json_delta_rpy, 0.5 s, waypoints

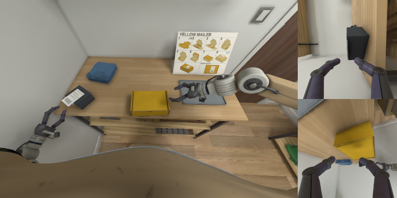R 426 -108 145, 28 66 -69, -92 39 0, 62, tips 0 -40 146, 0 39 147. L 297 545 74, 99 -14 1, 1 0 -100, 36, tips 0 26 146, 0 -26 146. Base. Head 5 57. Camera 86 7 602, 54 4 -84, 8 -100 0

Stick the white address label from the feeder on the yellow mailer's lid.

{"right": {"position": {"x": 0.4, "y": 0.0, "z": -0.2}, "thumb": {"thumb_x": 0.0, "thumb_y": -0.1, "thumb_z": 0.0}, "index": {"index_x": 0.0, "index_y": -0.6, "index_z": -0.2}}, "left": {"position": {"x": 47.6, "y": -6.7, "z": 0.2}, "rotation": {"roll": 0.0, "pitch": 0.0, "yaw": 0.4}, "grip": 0.13, "thumb": {"thumb_x": 0.0, "thumb_y": -10.2, "thumb_z": 0.0}, "index": {"index_x": 0.0, "index_y": 8.5, "index_z": 0.0}}}
